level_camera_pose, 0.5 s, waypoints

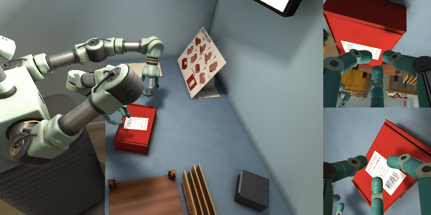R -129 675 551, 67 73 -12, -72 68 13, 32, tips 0 -24 147, 21 12 147, -21 12 147. L -30 709 741, -10 84 -54, 80 39 46, 18, tips 0 17 147, 14 -8 147, -15 -8 147. Base. Camera 870, 4 74 67, 100 -5 0
R468669388567573488428568513032t500500500i500500500m500500500 L492677435490584446580539546018t500500500i500500500m500500500 B500500500

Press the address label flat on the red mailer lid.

done
